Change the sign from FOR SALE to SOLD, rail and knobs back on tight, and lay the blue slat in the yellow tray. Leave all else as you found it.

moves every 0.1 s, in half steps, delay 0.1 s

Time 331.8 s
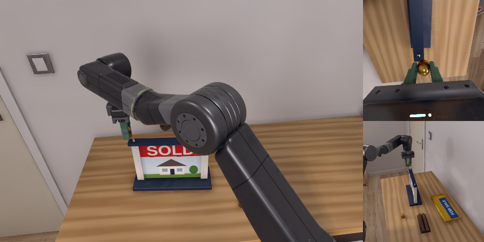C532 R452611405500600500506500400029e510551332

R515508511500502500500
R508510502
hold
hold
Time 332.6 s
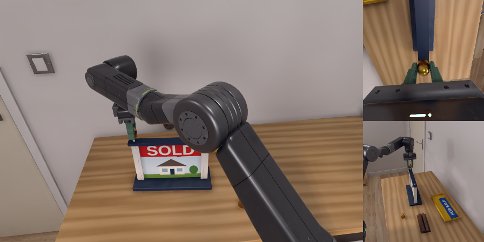C532 R454616407500600500505500400029e511552334

R501516498
R501514498502508501500
R502508496502546501500
R502502496500586500500
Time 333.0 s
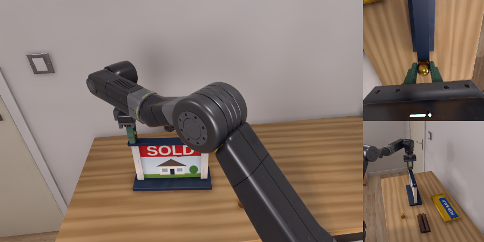C532 R454619407500600500499500400029e510552334

R502502496500606500500
R502502496500612500500
R502502496500612500500
R502502496500612500500
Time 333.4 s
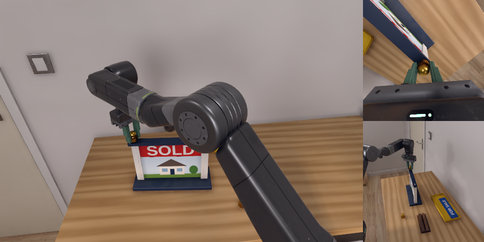C532 R454619407500600501423500437029e510552334

R502502496499612502500
R502502496499612502500
R502502496500612500500
R502500496499612502500
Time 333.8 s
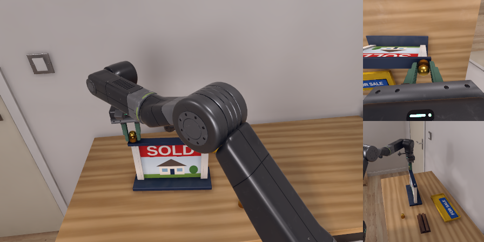C532 R454619407500600501400500503029e510552334

R502500496499610502500
R502500496499610502500
R502500496500612500500
R502500496500612500500
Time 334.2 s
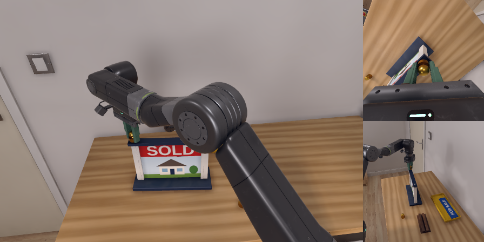C532 R454619407500600500442500581029e510552334

R502500496500610500500
R502500496500610500500
R502500496502612501500
R502500496502604501500
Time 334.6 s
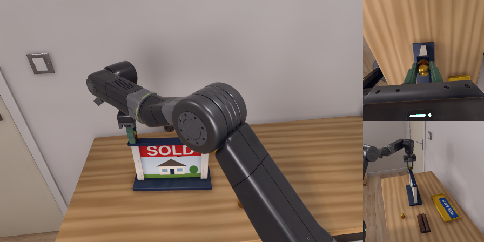C532 R454619407500600500509500600029e510552334

R502500496500566500500
hold
hold
hold
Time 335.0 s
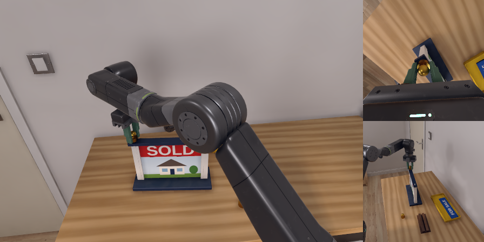C532 R454619407500600500547500588029e510552334

R501498498500500500500
hold
hold
hold
R501498498500500500500
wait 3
R501498498500504500512
R502500496500500500500
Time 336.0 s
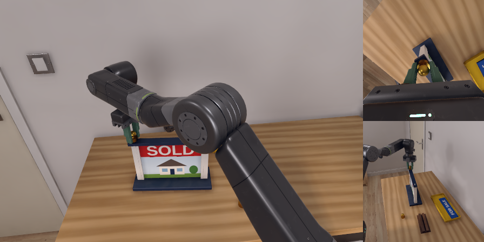C532 R454619407500600500548500588029e510553334

R502500496500462500500
R502500496500416500500
R503498499500392500500
R503496499499388502500
